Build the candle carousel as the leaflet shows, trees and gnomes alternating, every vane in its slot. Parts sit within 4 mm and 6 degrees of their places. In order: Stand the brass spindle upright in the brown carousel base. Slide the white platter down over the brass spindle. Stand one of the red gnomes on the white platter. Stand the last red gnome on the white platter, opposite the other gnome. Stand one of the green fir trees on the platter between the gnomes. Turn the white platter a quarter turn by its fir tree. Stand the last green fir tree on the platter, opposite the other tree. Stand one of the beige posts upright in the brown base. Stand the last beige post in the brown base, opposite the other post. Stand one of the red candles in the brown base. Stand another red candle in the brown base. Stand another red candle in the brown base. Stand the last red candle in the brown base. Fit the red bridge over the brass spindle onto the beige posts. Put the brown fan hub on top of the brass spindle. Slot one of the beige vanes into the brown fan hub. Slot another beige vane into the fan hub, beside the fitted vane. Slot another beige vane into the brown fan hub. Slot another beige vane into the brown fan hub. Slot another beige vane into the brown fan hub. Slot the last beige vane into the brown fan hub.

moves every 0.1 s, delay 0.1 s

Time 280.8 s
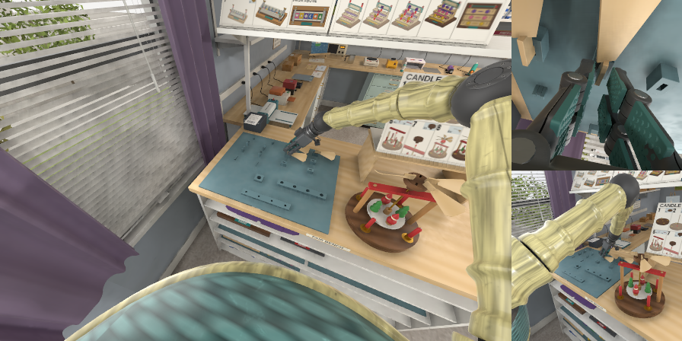C546 R544648432450584522460501408016e604532325

R500499500500500500484
hold
hold
hold
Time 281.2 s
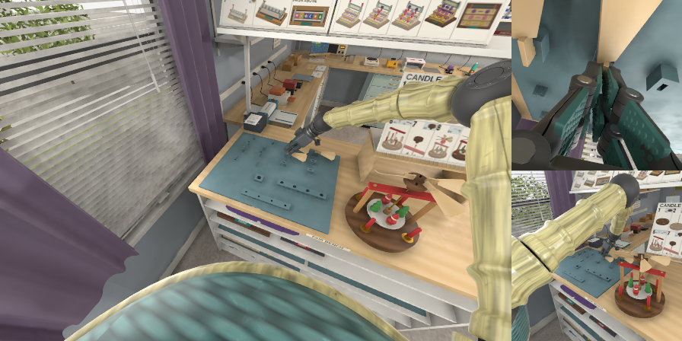C546 R544648432450584523460501408004e604532325

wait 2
R500489500
R501479499
R509471495500498500500
R517470490500496500500
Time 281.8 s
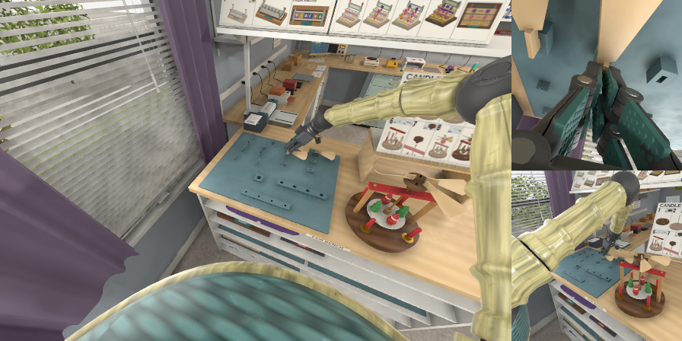C546 R544644432450584522460501408004e604529323

R525469483500492500500e524484480
R529469476500489500500e529485477
R530469469499487500500e529483474
R528470463499486499500e527482473
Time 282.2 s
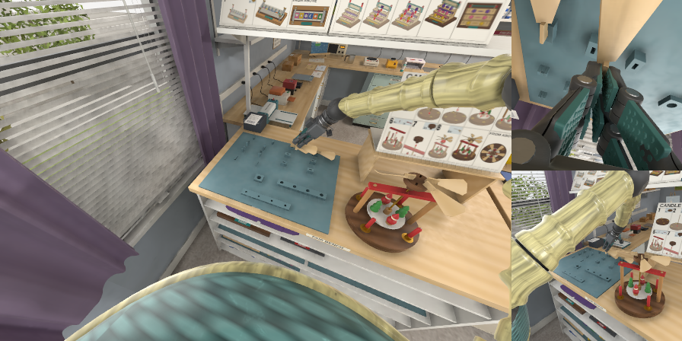C546 R554631425448584518470502405004e613522315

R526473460499486499500
R525475458499486499500
R524476456499485499500
R523477455499485499500e524486468
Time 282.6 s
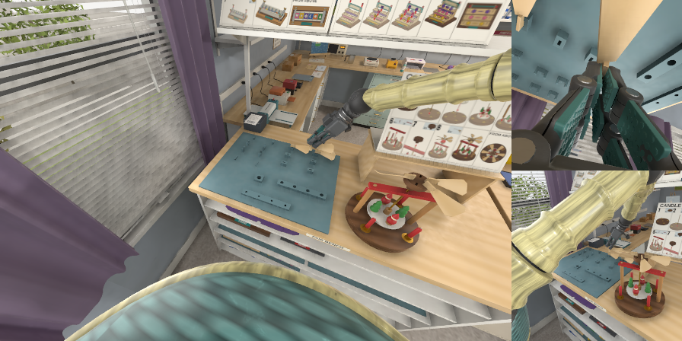C546 R566619408447584508489502401004e625513302

R523478455499486499500
R523478455499486499500
R524477456499486499500
R525477457498486499500e520490467
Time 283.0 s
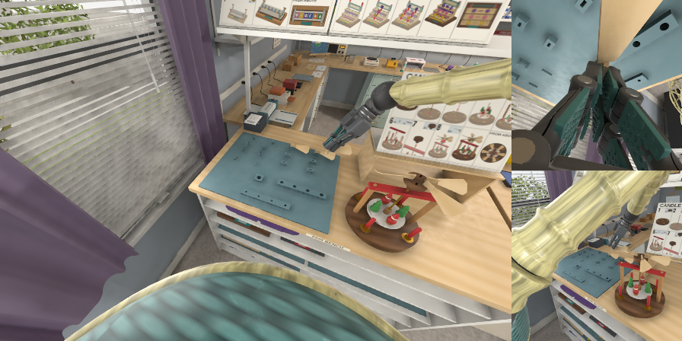C546 R576609389448585497510503400004e634506287

R528476458498485499500
R530476460499485499500
R531474463499486499500
R533473466499486499500e515495468
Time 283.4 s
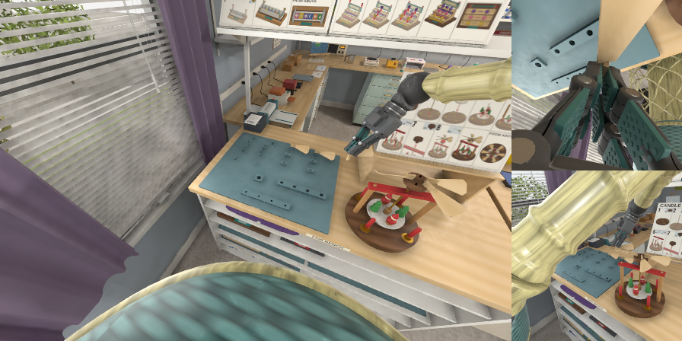C546 R588599371451586486530502405004e642502272

R535472469499486499500e515498470
R537472471499486499500e512498472
R540472474499486499500e510498475
R540473476500486499500e510500477
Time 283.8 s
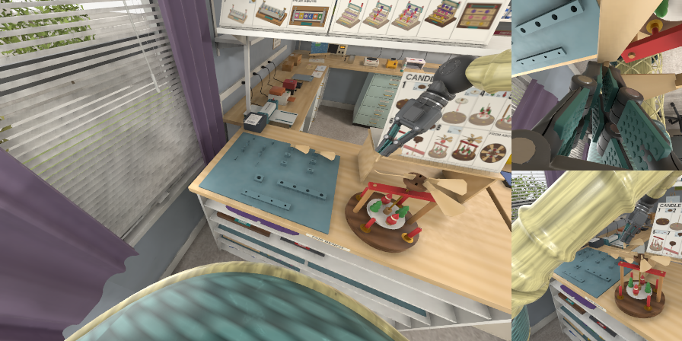C546 R603587357455587477548502412004e649500257

R539479478500487499500e509501480
R536488479499488499500e509503483
R529502482499489499500e509507489
R522514486499491499500
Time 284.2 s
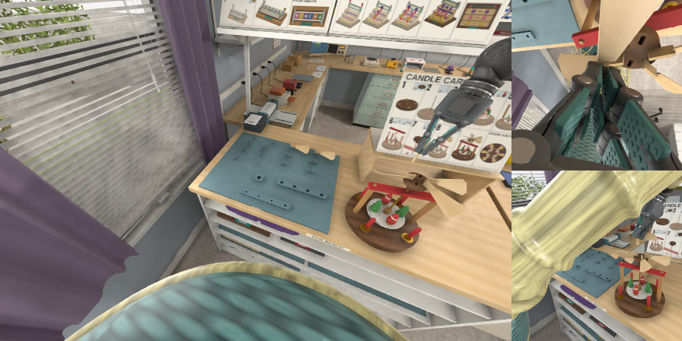C546 R619578347461587470564502423004e654501248

R513520491499494499500
R506519495
R502512497
hold
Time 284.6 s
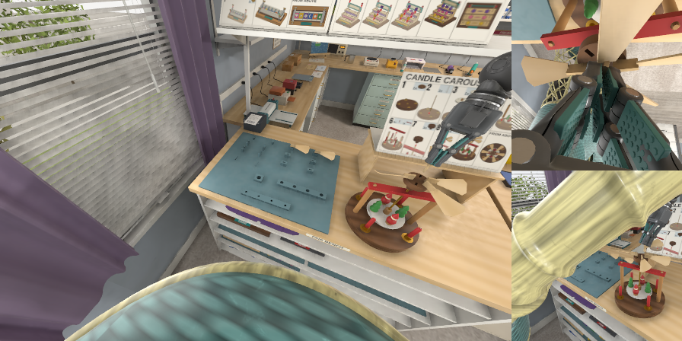C546 R626585342465587466570501429004e656504246

R499499500501500500500
hold
hold
R499500500
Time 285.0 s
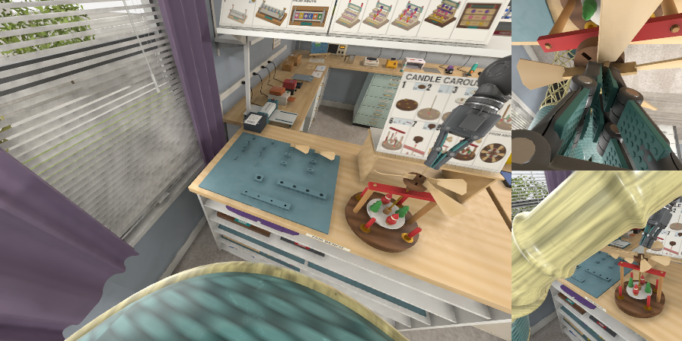C546 R626586342465587466571501429004e657504246

R499501499501501500500
R499502498503501499500
R499503497504501499500
R499503498
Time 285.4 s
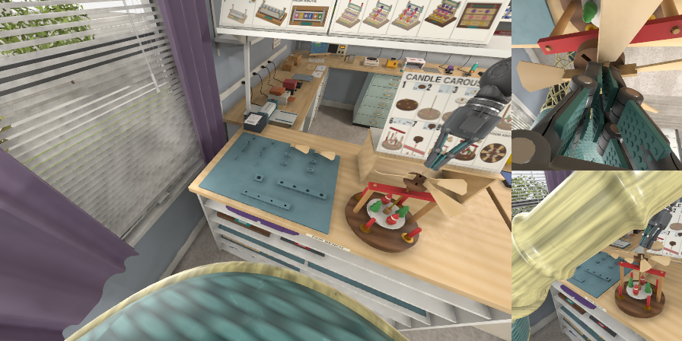C546 R626587341465588469570503428004e657504244

R499504500
R500505501
R500506501
R499505500
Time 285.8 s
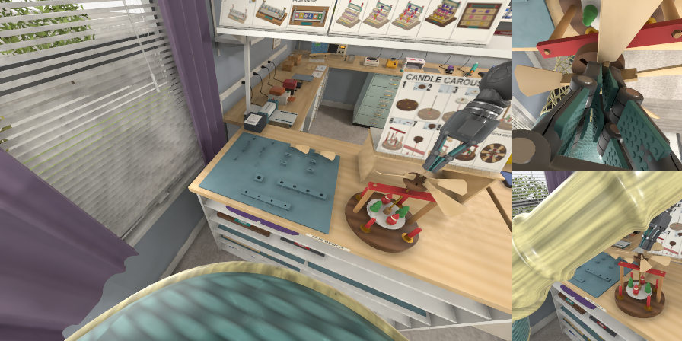C546 R626589341465589470570503428004e658505243

R499504500e503505500
R499504501e502505502
R500505501499500500500
R499504501498499500500
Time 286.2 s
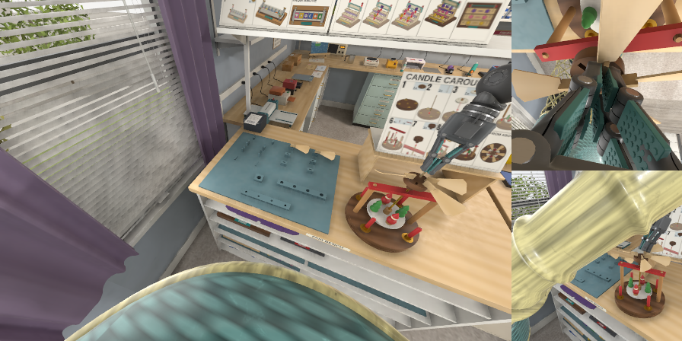C546 R626591341465589470570503428004e658506244

R499503501498499500500
R499502501498499500500
R499502501
R499501501499500500500
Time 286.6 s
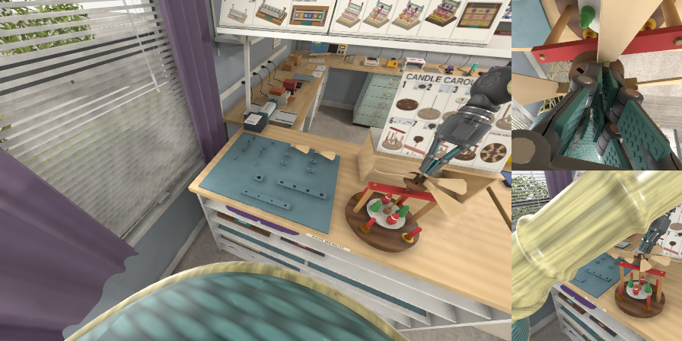C546 R626592342465588467570501429004e658506246

hold
hold
R500499499500500500510
hold
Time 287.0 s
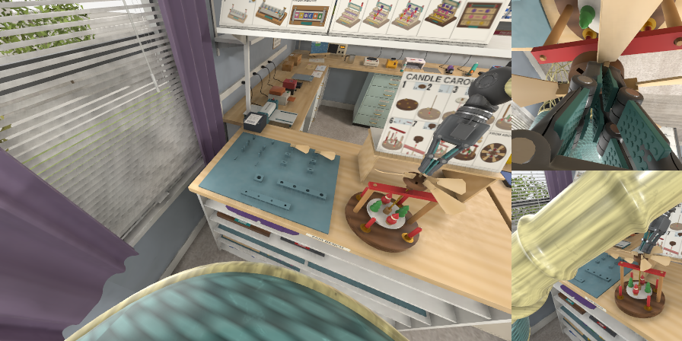C546 R626593342465588466570501429004e658506247

R499500500
hold
R499498500
R499486500
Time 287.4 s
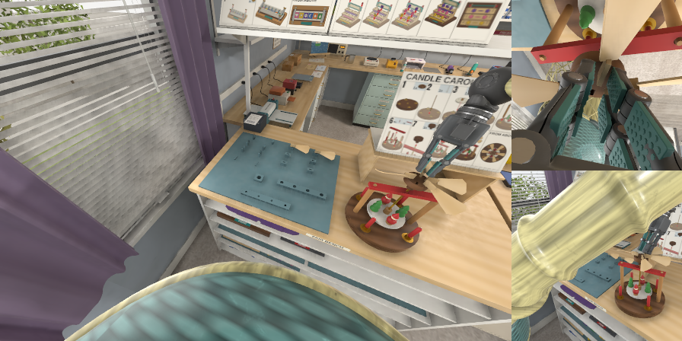C546 R626593342465587466570501429016e658506247

R499474501
R496466505501502499500e494488495
R491466509502505497500e492486496
R482476516504507495500e488484501
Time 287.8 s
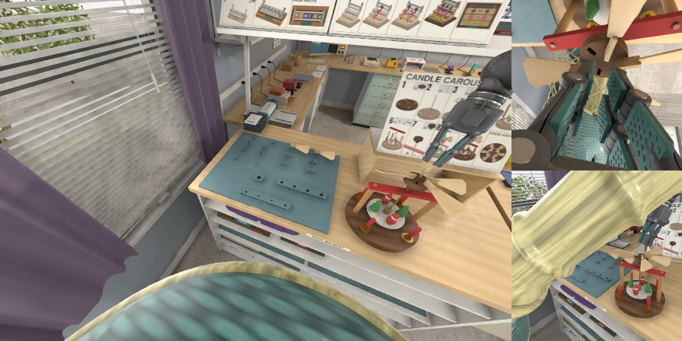C546 R625581343465588468569501427016e656503246

R473491521505509494500e485483508
R464507526506512492500e482483514
R460519528507514491500e479483518
R460527528507515490500e475483523
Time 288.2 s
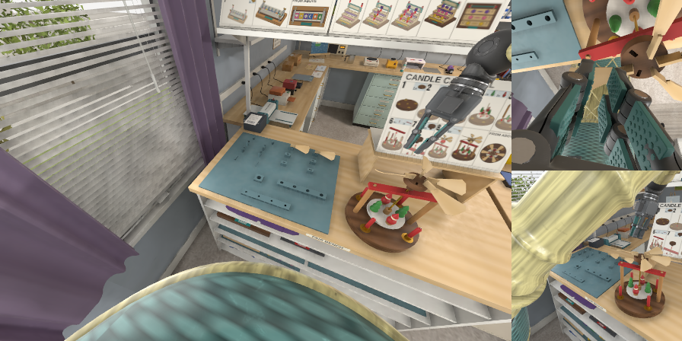C546 R613580353471594480557500418016e649496249

R462528529507515490524e471482528
R464529532506515490500e465482534
R466528536505515489500e459484539
R469527539505515488500e453486544
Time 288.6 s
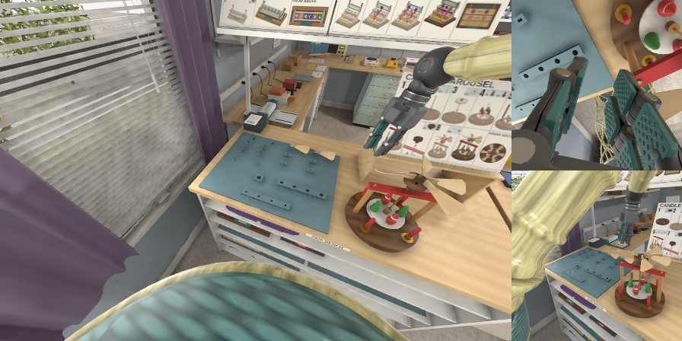C546 R597592366483598493537500407039e636488262

R472526541505514488500
R475524543504514488500
R476524545503515488500
R478523547503515488500e440506550
